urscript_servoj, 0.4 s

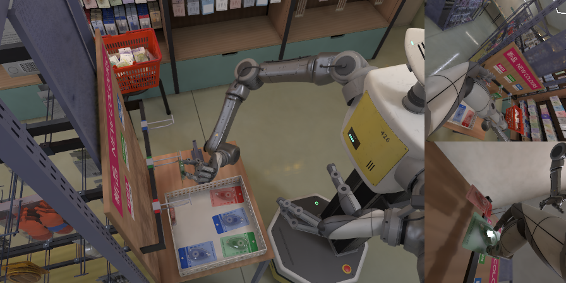R joints 46 48 -76 87 -103 -61 69, 675 -120 319, 87 -8 49, -5 97 25, 25, tips 14 22 134, 16 78 136, 7 48 69, -11 46 61. L joints 48 67 14 126 -89 82 -57, 458 183 672, 22 -96 -18, -88 -28 38, 104, tips 9 10 133, 25 -112 135, 6 -113 135, -11 -113 131. Torso joints 832. Camera 712 420 1252, -13 -55 -82, -97 24 0
servoj([0.7958, 0.8356, -1.3335, 1.5164, -1.7971, -1.0612, 1.2029]) # right
rq_move(194) # right
set_thumb([0.014, 0.022, 0.134]) # right
set_index([0.016, 0.078, 0.136]) # right
set_middle([0.007, 0.048, 0.069]) # right
set_ring([-0.011, 0.046, 0.061]) # right
servoj([0.8415, 1.1742, 0.2457, 2.2001, -1.5487, 1.4256, -0.9873]) # left
rq_move(0) # left
set_thumb([0.009, 0.010, 0.133]) # left
set_index([0.025, -0.112, 0.135]) # left
set_middle([0.006, -0.113, 0.135]) # left
set_ring([-0.011, -0.113, 0.131]) # left
set_torso([0.832])

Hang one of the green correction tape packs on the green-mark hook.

servoj([0.7983, 0.8297, -1.3341, 1.5030, -1.7987, -1.0609, 1.2101]) # right
rq_move(230) # right
set_thumb([0.014, 0.027, 0.133]) # right
set_index([0.017, 0.073, 0.135]) # right
set_middle([0.007, 0.048, 0.070]) # right
set_ring([-0.011, 0.045, 0.063]) # right
